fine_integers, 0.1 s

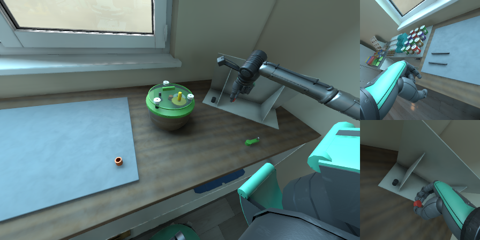R 418 -571 126, 2 -5 -100, 39 -92 5, 13, tips 16 31 125, 24 58 125, 7 61 125, -10 42 56, -22 41 51. L 389 429 212, -1 0 -100, -86 -51 1, 21, tips 15 -22 125, 15 -72 125, 7 -43 74, -10 -40 66, -22 -39 60. Base. Head -35 35. Camera 161 -50 447, 54 -47 -70, -56 -82 12
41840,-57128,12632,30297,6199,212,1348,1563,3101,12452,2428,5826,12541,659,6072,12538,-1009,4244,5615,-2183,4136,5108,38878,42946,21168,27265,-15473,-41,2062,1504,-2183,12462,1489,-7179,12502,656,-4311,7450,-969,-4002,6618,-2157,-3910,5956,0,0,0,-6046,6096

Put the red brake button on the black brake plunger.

43645,-53166,14335,29702,8692,325,0,1690,4634,11945,2255,5057,12281,617,5291,12230,-1058,4194,5623,-2111,4055,5190,38885,42939,21165,27261,-15472,-35,2039,1519,-2198,12462,1482,-7142,12500,652,-4324,7473,-970,-4004,6632,-2140,-3909,5958,0,-2,0,-6050,6092
